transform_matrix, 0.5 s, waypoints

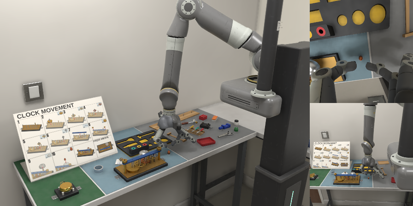R 341 291 908, -1 -2 -100, -17 -99 2, 23, tips 0 -24 158, 30 119 162, 0 22 160, -30 125 157. Camera -691 1082 1599, 78 -53 -34, -56 -83 0
matrix: 0.986 -0.167 -0.005 0.341 -0.167 -0.986 -0.016 0.291 -0.003 0.017 -1.000 0.908; gripper: 0.023; thumb: 0.000 -0.024 0.158; index: 0.030 0.119 0.162; middle: 0.000 0.022 0.160; ring: -0.030 0.125 0.157

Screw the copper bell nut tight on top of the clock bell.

matrix: 0.986 -0.166 -0.005 0.342 -0.166 -0.986 -0.016 0.290 -0.002 0.017 -1.000 0.865; gripper: 0.022; index: 0.030 0.124 0.156; middle: 0.000 0.021 0.160
